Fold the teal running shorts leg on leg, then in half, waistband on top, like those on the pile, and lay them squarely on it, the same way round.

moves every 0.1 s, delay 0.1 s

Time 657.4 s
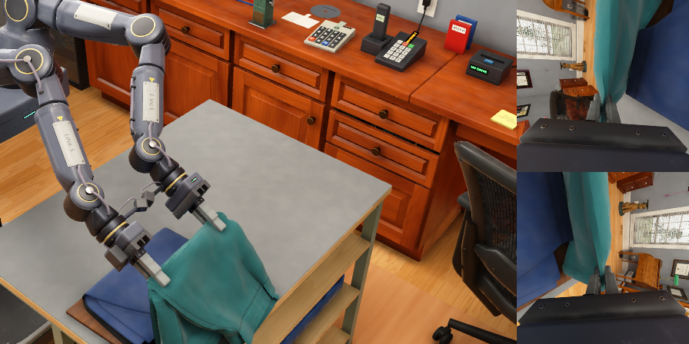C538 R465753481572552454544414473007e389685569 L491754522572551453457586528008e442689620

R484510510501500503500e500503509 L485509510e501505506
R485510509501500502500e500503508 L484509509501500502500e501503504
R484510509501500502500e500504508 L484510510502500502500e501503504
R485508509501500501500e500504509 L485509509e501502503
R484511510501501501500e500507509 L485511510501499501500e501506504
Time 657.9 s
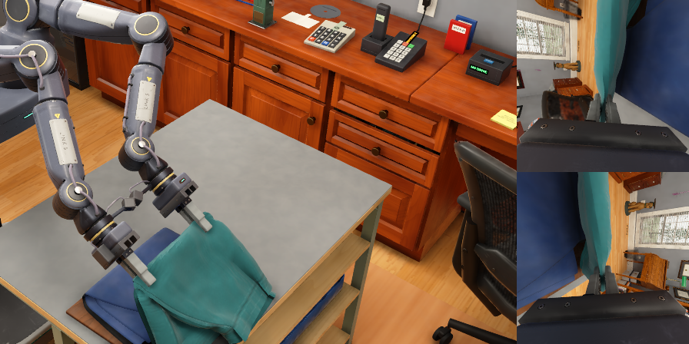C538 R458758485570555455547416471007e389686574 L484758526570555455454583530008e443690622

R486510509501501501500e500506508 L486509509501499501500
R486510508501500501500e500507507 L486510509501500501500
R485510508501500501500e500503503 L485510509501500501500
R486510509e500502504 L486510509501500501500
R486509509500500501500e500503505 L486509508501500501500
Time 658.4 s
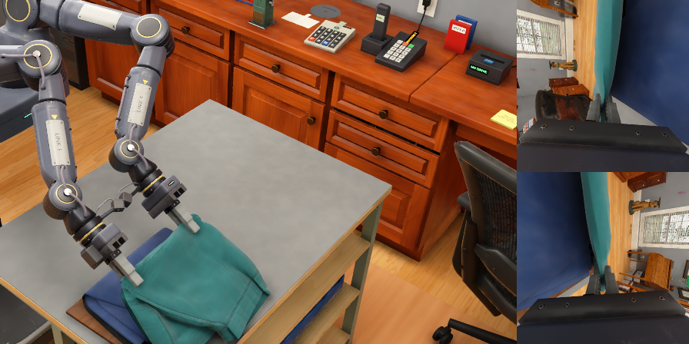C538 R450765490569557456548418469007e389689579 L476765531569557456452582531008e444693625

R487509508e499506507 L487509508
R486510508501500501500e499506507 L487509508501500501500
R487509508501500501500e500501501 L488509508
R488508507501500501500e500496500 L488508508
R488509507 L488509508501500501500
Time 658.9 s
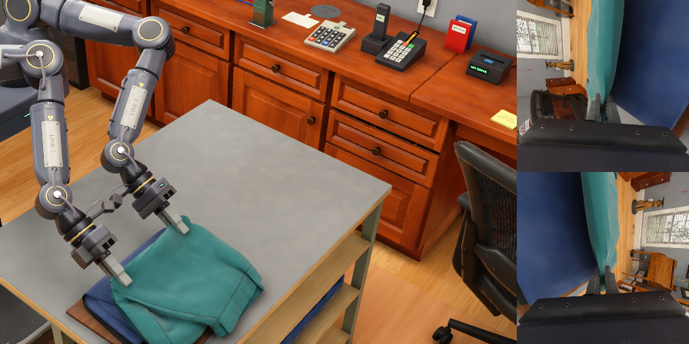C538 R443770494568559456549419469007e389690582 L469770535568559457450581532008e444696626

R489507507501500501500 L488507507
R488507506 L488507507
R489506506e500500500 L489506506
R489506506e500499500 L490506506
R489505506e500498500 L489505507
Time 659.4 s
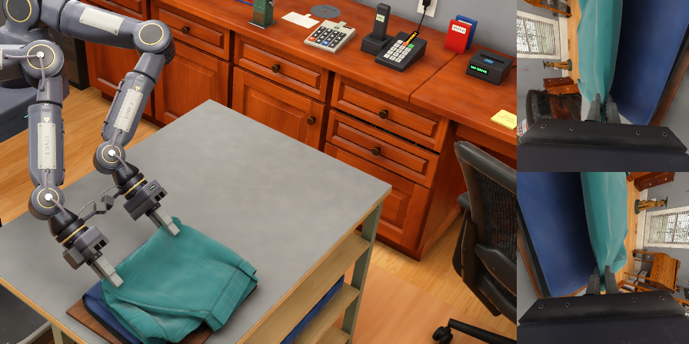C538 R438774497567560457550420468007e389691584 L464774538568560457450580533008e444697627

R489505507e500498500 L489505507
R491504506e501496498 L491503506
R495502503 L495502503
R497500501 L498500501
hold
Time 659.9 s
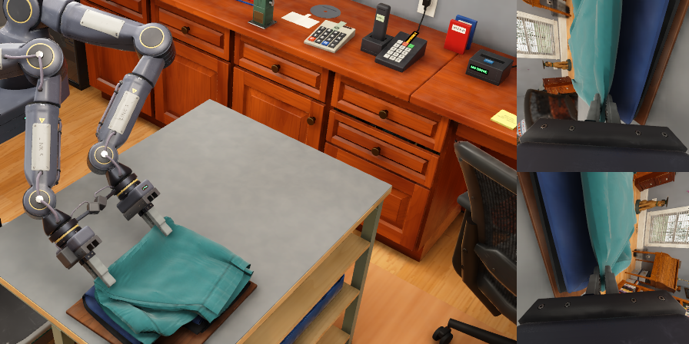C538 R434777500567560457551420468007e389690584 L460777541568560457450580533008e444700627

hold
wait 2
R500500500
L499500500
hold
R499499500
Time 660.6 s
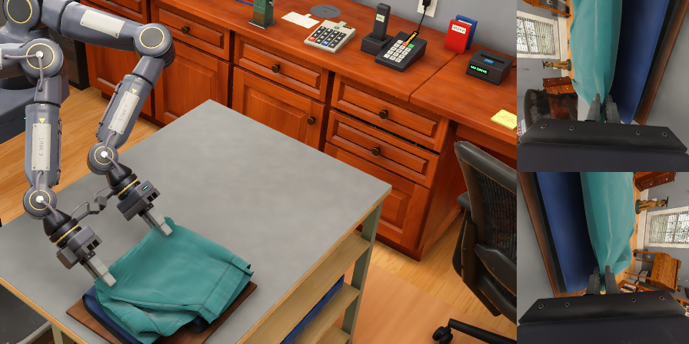C538 R434777500567560457551420468007e389690584 L460777541568560457450580533008e444700627

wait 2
R499500500 L498499500500500501500
R498501500
R496501501 L497500501
R495501501 L496501502
R496502501 L495502502
R496503501e501497494 L495503501
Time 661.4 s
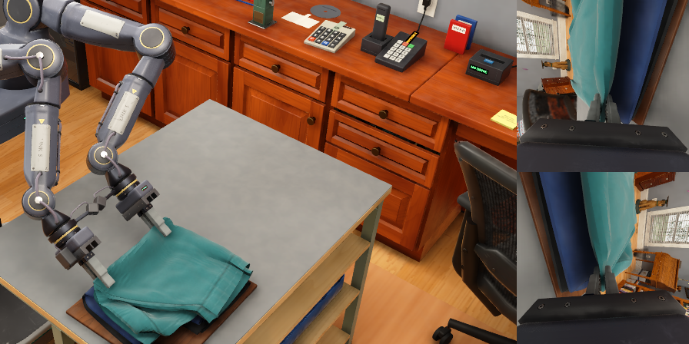C538 R433778500567560457550420468007e389691584 L459778541567560457449580532008e444700627

R495503502e502494493 L495503501
R495502501e502494494 L495502501
R495502501 L495501502
R496501501 L496502501
R497501501501500501500 L497501501
